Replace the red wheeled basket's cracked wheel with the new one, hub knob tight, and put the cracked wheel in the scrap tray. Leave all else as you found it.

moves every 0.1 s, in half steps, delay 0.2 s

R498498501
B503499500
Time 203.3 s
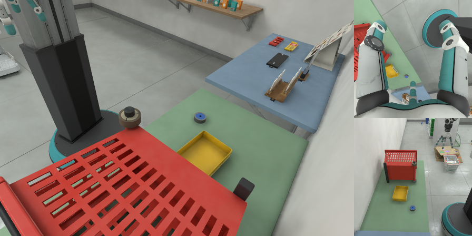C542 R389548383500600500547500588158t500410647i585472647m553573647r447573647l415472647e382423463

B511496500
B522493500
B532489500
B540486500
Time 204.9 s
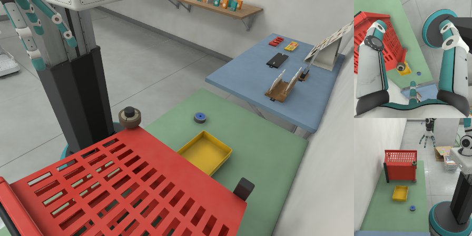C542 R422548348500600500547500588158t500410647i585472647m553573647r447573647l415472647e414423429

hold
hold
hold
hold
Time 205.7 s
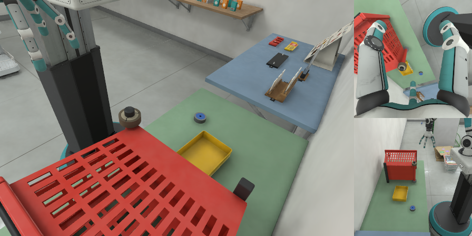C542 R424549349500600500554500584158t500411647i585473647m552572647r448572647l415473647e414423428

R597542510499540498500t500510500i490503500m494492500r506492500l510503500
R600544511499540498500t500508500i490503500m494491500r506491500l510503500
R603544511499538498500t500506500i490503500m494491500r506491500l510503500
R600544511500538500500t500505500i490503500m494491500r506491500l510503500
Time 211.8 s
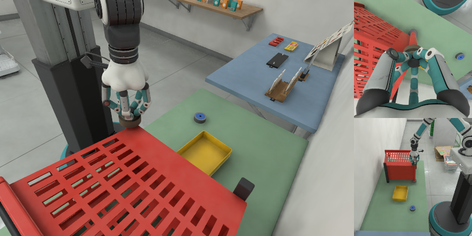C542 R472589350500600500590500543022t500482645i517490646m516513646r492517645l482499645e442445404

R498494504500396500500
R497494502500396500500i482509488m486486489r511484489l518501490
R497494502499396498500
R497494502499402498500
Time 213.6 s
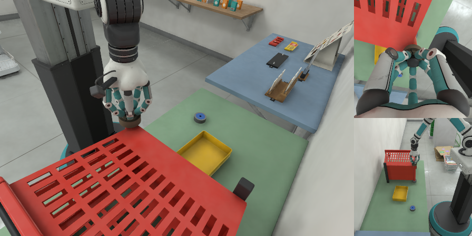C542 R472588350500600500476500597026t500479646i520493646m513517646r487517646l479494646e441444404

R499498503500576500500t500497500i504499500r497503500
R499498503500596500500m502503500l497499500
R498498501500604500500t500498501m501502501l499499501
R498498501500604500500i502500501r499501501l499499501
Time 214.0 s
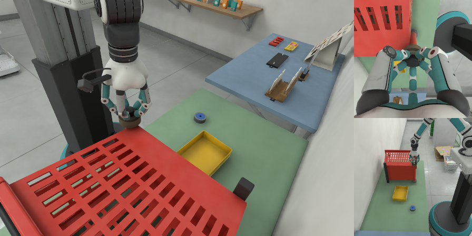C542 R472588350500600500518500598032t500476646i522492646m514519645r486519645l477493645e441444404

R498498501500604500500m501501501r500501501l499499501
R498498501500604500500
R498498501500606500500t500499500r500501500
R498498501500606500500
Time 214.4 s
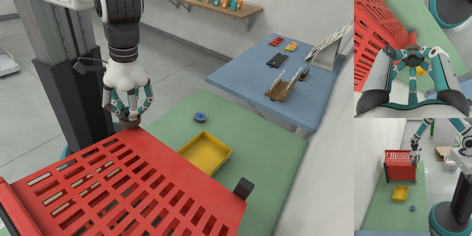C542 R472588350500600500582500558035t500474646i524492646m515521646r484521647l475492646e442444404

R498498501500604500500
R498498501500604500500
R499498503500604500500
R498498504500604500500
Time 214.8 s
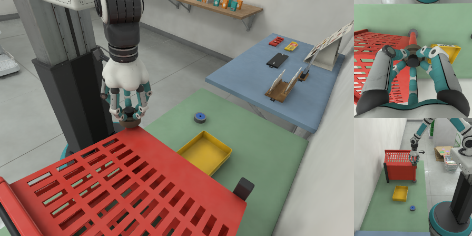C542 R472588350500600500599500484036t500474646i525492647m515521646r484521646l475492646e442444404

R497498502500604500500
R498498501500604500500
R498498501500604500500
R498498501500606500500
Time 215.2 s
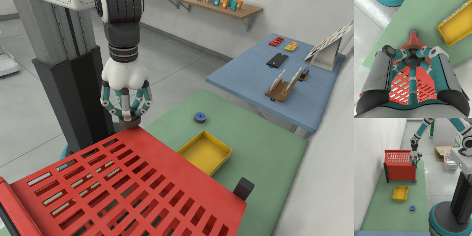C542 R472588350500600500560500420036t500474646i525492647m515521646r484521646l475492646e442444404

R498498501499606498500
R498498501499604498500
R498498501500604500500
R498498501500604500500
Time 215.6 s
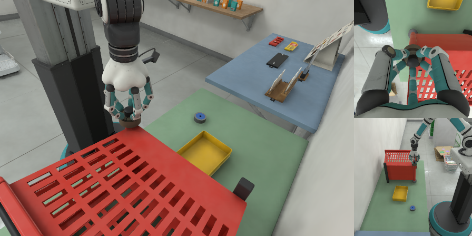C542 R472588350500600500486500401036t500474646i525492647m515521646r484521646l475492646e442444404

R498500501500604500500
R498498501500604500500m500501500
R498498501500604500500
R499498503499604498500
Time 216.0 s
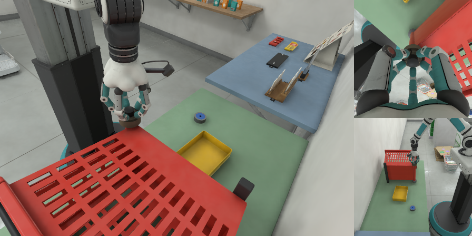C542 R472588350500600500421500438036t500474646i525492647m515521646r484521646l475492646e442444404

R499498503499606498500
R498498501500606500500
R498498501500604500500
R498498501500604500500
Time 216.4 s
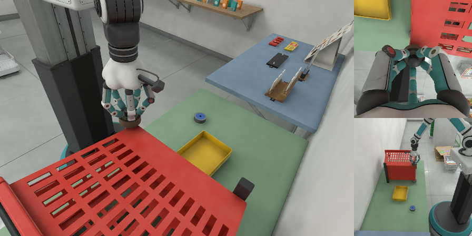C542 R472588350500600500401500511037t500474646i525492647m515522646r484522646l475492646e441444404

R497498502500594500500
R498498501500558500500
hold
hold
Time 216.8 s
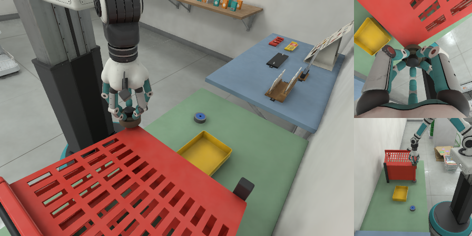C542 R472588350500600500431500573037t500474646i525492647m515522646r484521646l475492646e441444404

hold
R497500502500496500500t500503500i496501500m498497500r502497500l503501500
R497500502500492500500t500504500i495502500m498496500r503496500l504501500
R498498501500490500500t500504500m498496500
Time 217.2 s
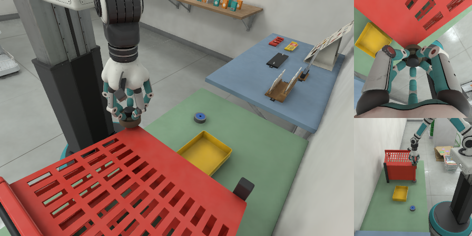C542 R472588350500600500434500575037t500474646i525492647m515522646r484521646l475492646e441444404

R498498501500488500500t500504500i496502500m497496500r503496500l504501500
R499498503500482500500t500501500i499500500m499500500r501499500l500501500
R499498503500468500500t500504498i493502496m496495497r504495497l506502497
R498498501500438500500t500508496i487504493m493490494r507490494l511504494
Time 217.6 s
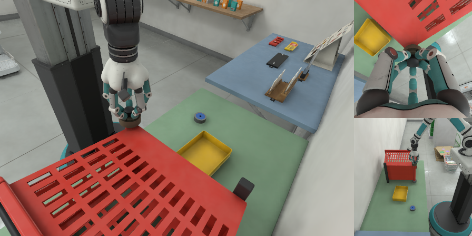C542 R472588350500600500428500569027t500478646i520494647m513517647r487517647l479493646e441444404

R498498501500412500500t500507497i489503494m494492495r506492495l510503495
R498496501500398500500t500507497i487503494m494491495r507491495l510503495
R499496503500396500500t500509495i485503492m493489493r509490493l512504493
R499496503499396498500t500511494i482504490m492487492r510488491l515506492
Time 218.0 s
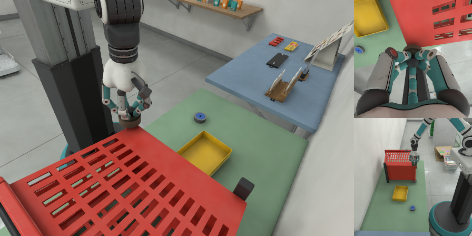C542 R472588350500600500403500526023t500480646i519495646m511516645r488515646l481494645e442445404

R499496503499396498500t500512493i480504488m491485490r512486489l517506490
R498496501500396500500
R498496501500394500500i479504488m490485490
R499496503500394500500r511486490
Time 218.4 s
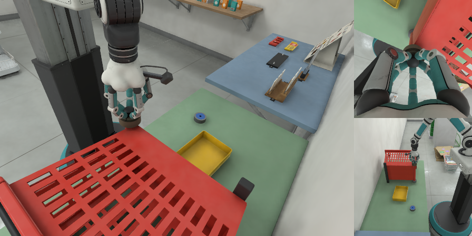C542 R472588350500600500413500451022t500481645i519495646m511516645r489515645l482494645e441444404

R499496503500396500500
R499496503500396500500
R499496503500396500500
R499496503500396500500
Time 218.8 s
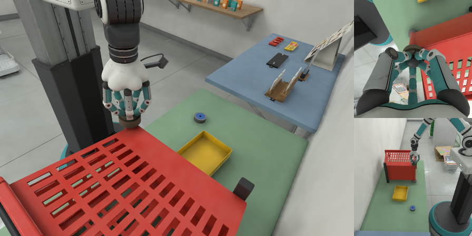C542 R472588350500600500472500404022t500481645i519495646m511516645r489515645l482494645e442444404

R499496503500396500500
R499496503500396500500
R498496504500396500500
R498496504500394500500i479503488r512487490l516507490
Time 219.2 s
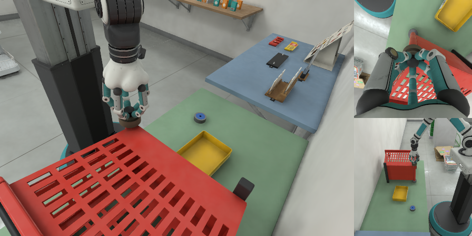C542 R472588350500600500546500411022t500481645i518495646m511516645r488515645l482494645e442444404

R498496504500394500500
R497494502500396500500
R497494502500396500500
R498496504500396500500
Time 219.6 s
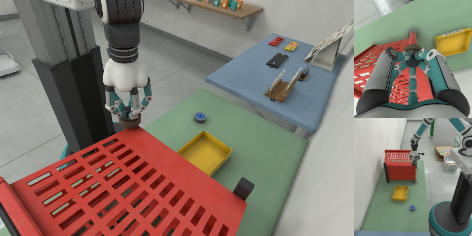C542 R472588350500600500595500469022t500481645i518495646m511516645r489515645l482494645e442444404

R499496503500396500500
R498496501500396500500
R497496502500396500500
R497496502500396500500
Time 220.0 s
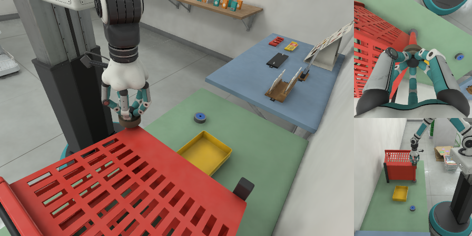C542 R472588350500600500590500544022t500480645i518494646m511516645r489515645l482494645e442444404

R498496501500394500500
R498494501500394500500
R498494501500396500500
R498496501500396500500
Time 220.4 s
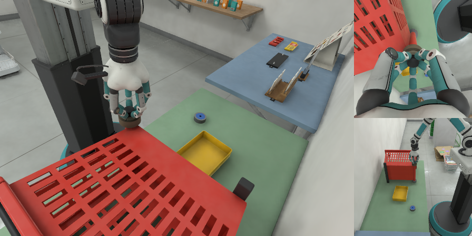C542 R472588350500600500534500594022t500481645i518494646m511516645r489515645l482494645e441444404

R498496501500422500500
R498496501499464498500
Rt500509496i482502490m492487492r511490493l513505493
Rt500507497i485501492m494489494r509492495l510504495
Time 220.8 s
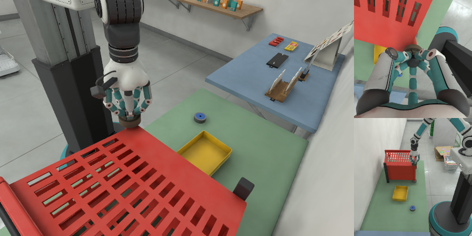C542 R472588350500600501472499596022t500481645i518494646m511516645r489515645l482494645e442445404

hold
R498496501r508492494
Rm493490494
R498494501
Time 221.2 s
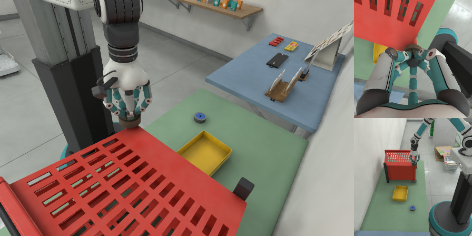C542 R472588350501600500471500596023t500480645i519494646m512515645r489516646l482494645e441444404

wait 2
R498494501498502501500t500506497i488503494m495492495r506493496l509502496
R498494501498506501500t500502499i496501498m498498499r502498499l503501499
R498494501500508500500t500499500i501500500m500501500r500501500l499500500
R498496501500510500500m500501500
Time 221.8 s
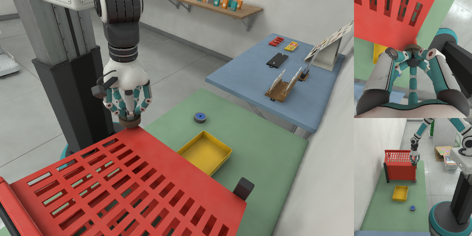C542 R472588350500600500472500596023t500480646i519493646m512515645r489516646l481494645e441444404

R498496501500518500500t500499500m500501500r499501500
R498496501500532500500i501499499m500500499l499499499
R498498501500562500500t500497499i503499499m502502499r498502499l497498499
R498500501500588500500t500497500m502503500
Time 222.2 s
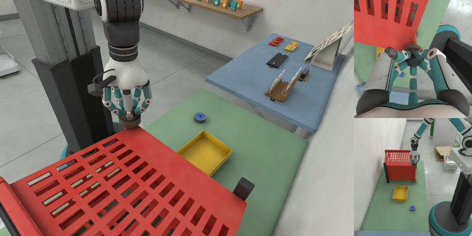C542 R472588350500600500483500599027t500478646i520493647m513517646r488518646l480494646e441444405

R498500501500600500500m502502500l498499500
R499498503500604500500t500498501i503499501m501502501r498502501l498500501
R498498504500606500500m501502501r498502501l498499502
R497498502500604500500t500498501r498502501
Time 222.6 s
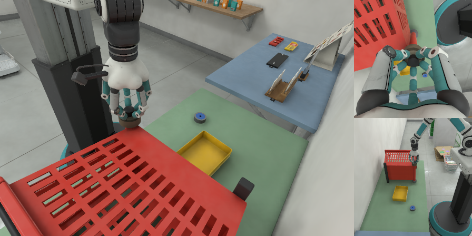C542 R472588350500600500545500589032t500475646i523492646m515519646r487519645l477493645e441444405

R498498501500604500500
R498498501500604500500i501500500m501501500l499500500
R498498501500604500500
R498498501500606500500
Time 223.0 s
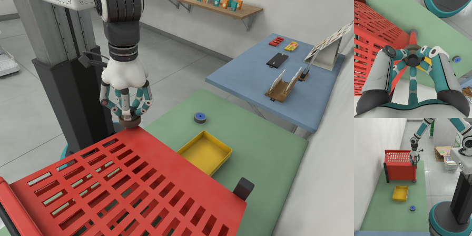C542 R472588350500600500595500532036t500474647i525491646m515521646r485521646l475492647e441444405

R498498501500606500500
R499500503499604498500
R498498501499604498500
R498498501500604500500
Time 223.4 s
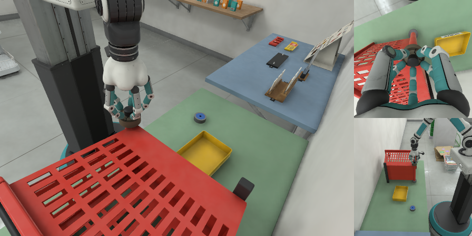C542 R472588350499600500590500456037t500473647i525492646m516521646r485521646l474492646e441444405

R498498501500604500500
R499498503500604500500
R498498501499604498500
R498498501499604498500
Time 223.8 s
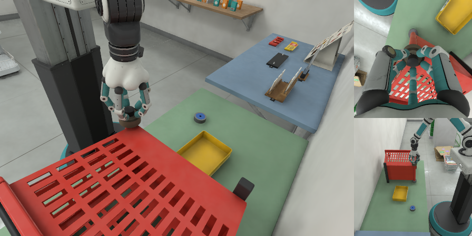C542 R472588350499600500534500406037t500473647i525492646m516521646r485521646l474492646e442444405

R497498502502606499500
R498498501502606499500
R498498501500604500500
R498498501500604500500
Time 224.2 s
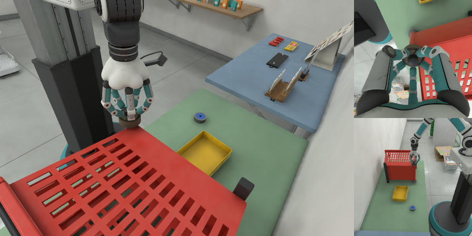C542 R472588350500600500458500409037t500473647i525492646m516521646r485521646l474492646e441444405

R498498501500604500500
R498498501500604500500
R498498501500604500500
R498498501498604501500
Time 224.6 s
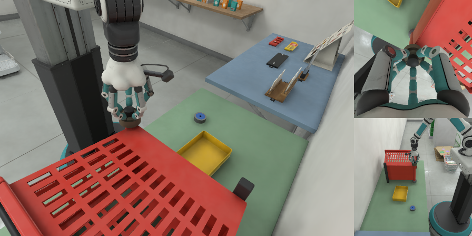C542 R472588350500600501407500464037t500473647i525492646m516521646r485521646l474492646e441444404

R498498501498604501500
R499498503500604500500
R499498503499604498500
R498498501500578500500
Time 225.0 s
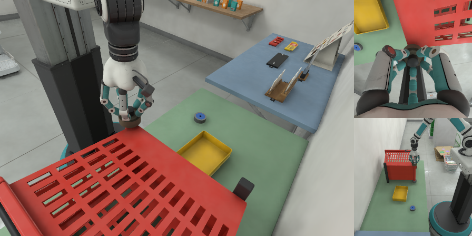C542 R472588350500600500408500539037t500473647i525492646m516521646r485521646l474492646e441444405

R497498502500536500500
hold
hold
R498498501500500500500
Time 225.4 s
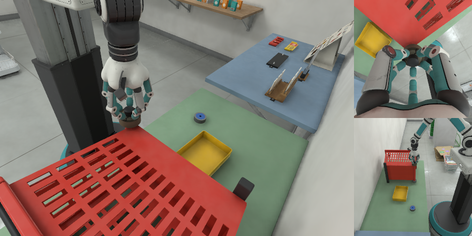C542 R472588350500600500434500575037t500473647i525492646m516521646r485521646l474492646e441444405

hold
Rt500502500i498501500m499499500r501499500l502500500
R499500503500496500500t500505500i496502500m497497500r502496500l504501500
R499500503500492500500t500505500i496502500l504501500
R500500500500490500500t500505500i495501500m497497500r502496500l504501500
R498498501500488500500t500504500i495501500m497496500r503497500l505501500
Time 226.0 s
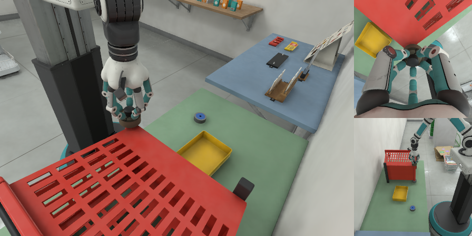C542 R472588350500600500433500574034t500475647i524492647m515521646r485520646l476492646e441444405

R498498501500480500500t500502499i498500499m499499499r501499499l502500499
R498498501500466500500t500506497i493503496m496494496r505494496l508502496
R498498501500436500500t500511494i486504492m492489492r509489492l513505492
R498496501499410498500m493488493r509489493
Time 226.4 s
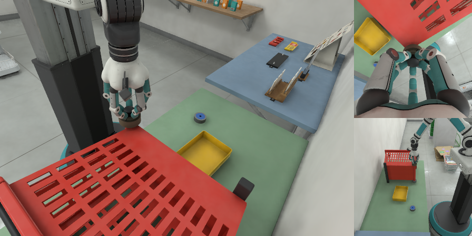C542 R472588350500600500426500567026t500480647i520493647m512518647r487517647l480493647e441444404

R498496501499398498500m493488494r509489493
R498496501500396500500t500512494i484505491m491486492r511486491l515506492
R498496501500394500500t500514492i482505489m490485490r512485489l517506490
R498496501500394500500
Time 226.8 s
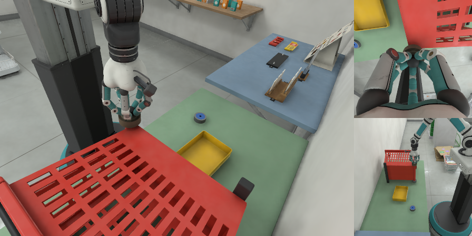C542 R472588350500600500401500515023t500481646i519494645m511516645r488516645l482494645e441444404

R498496501500396500500
R498496501500396500500
R498496501500396500500
R498496501500396500500
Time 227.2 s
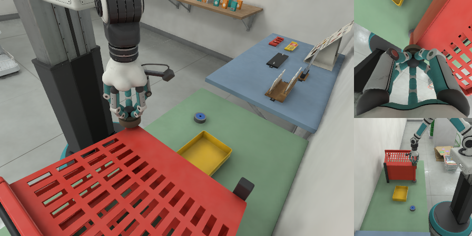C542 R472588350500600500419500441022t500481646i518494645m511516645r488515645l482494645e442444404

R498496501500396500500
R498496501500396500500
R498496501500396500500i482505490l516507491
R500496500500394500500
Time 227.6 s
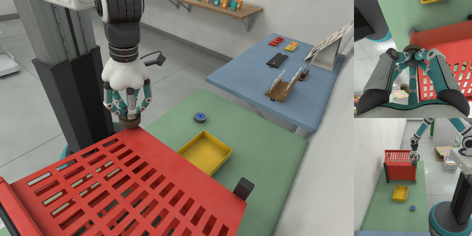C542 R472588350500600500483500402022t500481646i518494645m511516645r488515645l482494645e442444404

R500496500500394500500
R500496500500396500500
R500496500500396500500
R500496500500396500500
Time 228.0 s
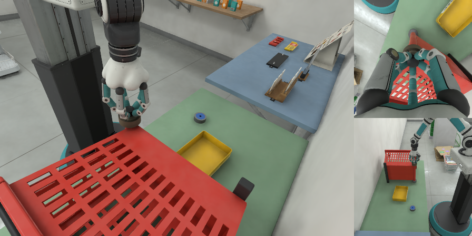C542 R472588350500600500557500418022t500481646i518494645m511516645r488515645l482494645e442444404

R498496501500396500500
R499496503500396500500
R499496503500394500500
R499496503500394500500
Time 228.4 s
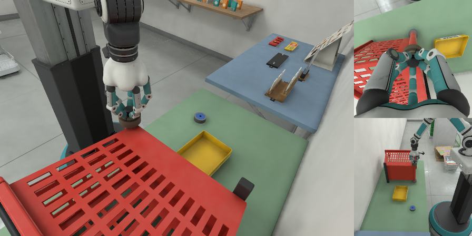C542 R472588350500600500598500480022t500481646i518494645m511516645r488515645l482494645e441444404

R499496503500396500500i482504489m491485490
R499496503500396500500
R499496503500396500500
R499496503500396500500
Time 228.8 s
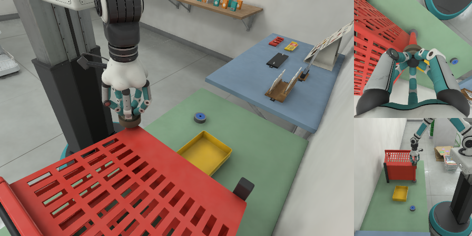C542 R472588350500600500584500554022t500481646i518494645m511516645r488515645l482494645e441444405

R499496503500396500500
R499496503500396500500
R499496503500396500500
R498496501500426500500
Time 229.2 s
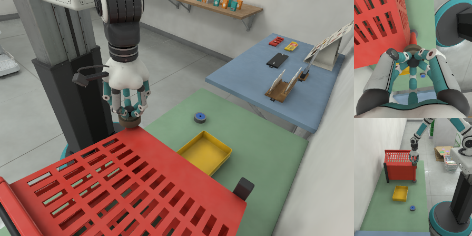C542 R472588350500600500523500597022t500481646i518494645m512516645r489516645l482494645e442444405

R498496501500468500500
R498496501499492498500
hold
hold
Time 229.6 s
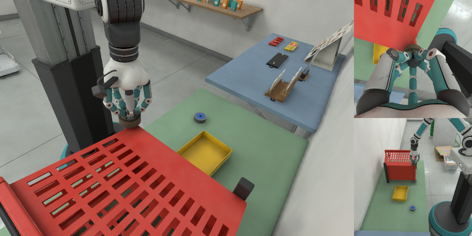C542 R472588350500600500471500596022t500481646i518494645m512516645r489516645l482494645e442444404

R498496501500504500500t500513493i484505491m491486492r510486491l514506492
R498496501500508500500t500506497i492502496m496494496r504494496l507503496
R499496503500508500500t500499500i500500501m499500500r500499500l500499500
R499496503500510500500i501500500m500501500r499500500l500499500
